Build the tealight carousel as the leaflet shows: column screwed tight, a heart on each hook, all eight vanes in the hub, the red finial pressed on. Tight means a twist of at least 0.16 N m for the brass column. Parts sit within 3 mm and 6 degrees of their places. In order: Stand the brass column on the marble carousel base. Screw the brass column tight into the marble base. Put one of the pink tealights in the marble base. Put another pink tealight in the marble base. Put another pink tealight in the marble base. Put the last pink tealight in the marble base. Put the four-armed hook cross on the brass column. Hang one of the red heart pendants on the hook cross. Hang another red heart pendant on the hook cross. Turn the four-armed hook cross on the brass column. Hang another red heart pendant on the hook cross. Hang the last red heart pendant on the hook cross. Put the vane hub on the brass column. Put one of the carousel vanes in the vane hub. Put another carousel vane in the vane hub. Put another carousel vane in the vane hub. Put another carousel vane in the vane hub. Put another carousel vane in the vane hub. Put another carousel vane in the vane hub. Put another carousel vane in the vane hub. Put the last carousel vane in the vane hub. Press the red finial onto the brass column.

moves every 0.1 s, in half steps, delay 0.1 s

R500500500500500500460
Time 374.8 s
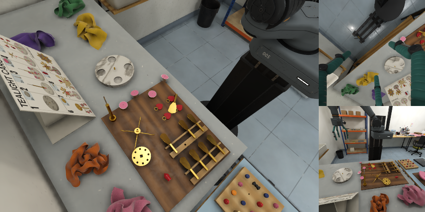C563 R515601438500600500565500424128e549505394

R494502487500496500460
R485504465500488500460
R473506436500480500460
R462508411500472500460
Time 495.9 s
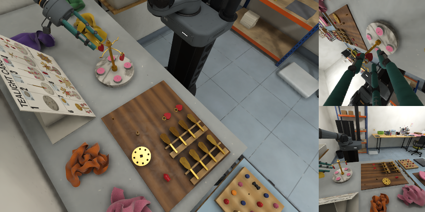C563 R440639393572562469439578514046e442570420

hold
hold
hold
R487488506
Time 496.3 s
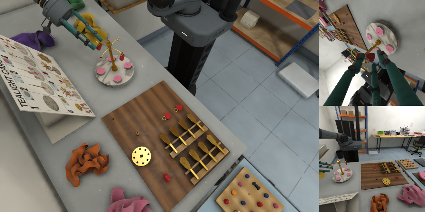C563 R440639393572562469439578514046e442570420

R475474511500498503490
R484466509495492510500
R502458499489484521500
R525446486485470537500
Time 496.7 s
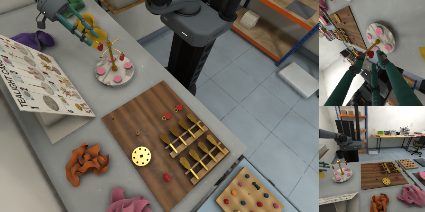C563 R437634395571564470436576512040e441568422

R542438479480458550500
R550440478479448555500
R548452479484442557500
R542468481489438555500
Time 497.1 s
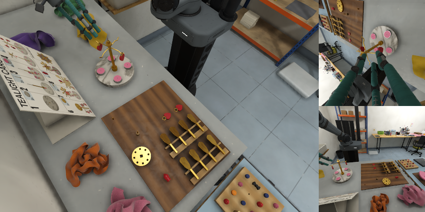C563 R444621391552582477415549480036e463546414

R539480481494436551500
R538490483500434548500
R534498484504438544500
R526500488506446537500
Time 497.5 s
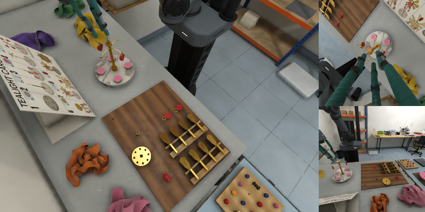C563 R453616387523597490423512437036e493531406

R522500491508456527500
R514500495507470517500
R509500495505480512500
R505500496502490506500
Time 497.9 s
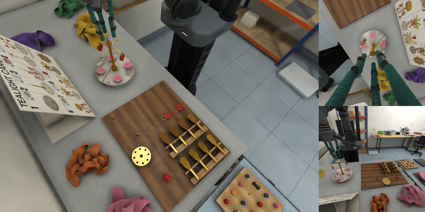C563 R458616385503600499448501415036e511527404

hold
hold
hold
R496516501
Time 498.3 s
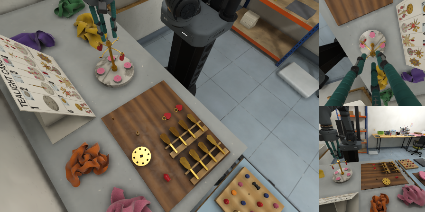C563 R459616384500600500451500413036e513527404

R491532502
R494540502
R498538501
R500532500
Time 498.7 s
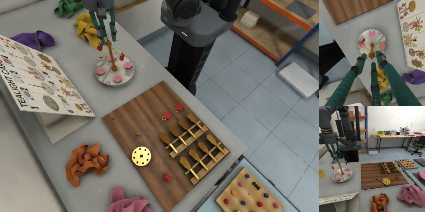C563 R457622384500600500451500413036e510528403

R500524500
R500514500
hold
hold
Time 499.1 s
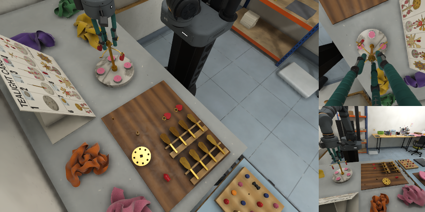C563 R457628385500600500451500413036e508528402

R502500499500500500482
R500500500
hold
hold
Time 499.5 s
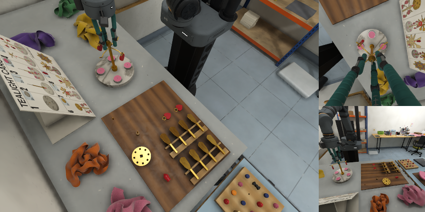C563 R457628384500600500451500413027e508528402

hold
hold
R500500500500502500495
R500500500500508500500
